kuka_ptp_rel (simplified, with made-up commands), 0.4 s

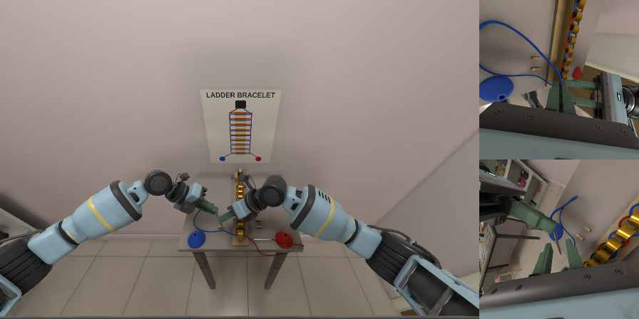R joints 60 23 -62 99 72 -61 15, 431 51 114, 1 71 -70, 69 -52 -51, 26. L joints 60 41 -57 101 90 -63 40, 453 93 122, 0 -70 -71, -5 -71 70, 3. Torso joints 488. Base. Head 0 40. Camera 138 0 620, 77 0 -64, 0 -100 0

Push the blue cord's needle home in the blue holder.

R: PTP_REL {A1 -1.06, A2 9.79, A3 5.98, A4 5.88, A5 7.26, A6 -4.33, A7 8.90}
L: PTP_REL {A1 -0.87, A2 3.90, A3 0.21, A4 3.03, A5 1.68, A6 0.93, A7 -22.73}
L: GRIP(0.4)
